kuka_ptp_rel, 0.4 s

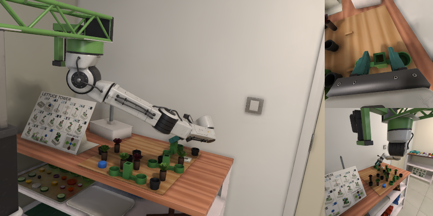R joints 65 65 -89 44 -58 88 -110, 841 -218 88, 11 78 -62, 99 -15 0, 50. Torso joints 499. Base. Camera -458 -707 570, 89 40 -21, 43 -90 10

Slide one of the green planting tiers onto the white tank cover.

PTP_REL {A1 -0.77, A2 -0.64, A3 -0.17, A4 -1.81, A5 -0.02, A6 -0.10, A7 -1.39}
